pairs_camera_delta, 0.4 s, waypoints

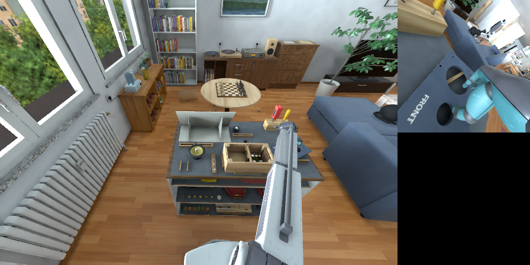R 642 98 1033, 5 82 57, 93 -24 26, 27, tips 15 16 122, 15 79 123, 7 36 86, -9 32 78, -18 32 70. Base. Camera 879, 0 -73 -69

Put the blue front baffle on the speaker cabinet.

position x=-2 y=+29 z=+27 rotation rx=+0.3 ry=-3.7 rz=-3.6 grip=-1 thumb thumb_x=+0 thumb_y=+0 thumb_z=+0 index index_x=+0 index_y=-1 index_z=+0 middle middle_x=+0 middle_y=+0 middle_z=+0 ring ring_x=+0 ring_y=+0 ring_z=-1 little little_x=+1 little_y=+0 little_z=+0 | base forward=+0 left=+0 turn_left=+0.0
